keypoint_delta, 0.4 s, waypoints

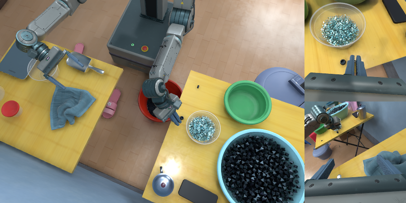R -361 772 371, 72 48 -50, -66 25 -71, 110. L 80 872 195, 47 76 -44, -68 -1 -73, 4. Camera 919, -3 95 31, 100 3 0

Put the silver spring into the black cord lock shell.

R500500500500500500500500500 L522504525498499498504499504
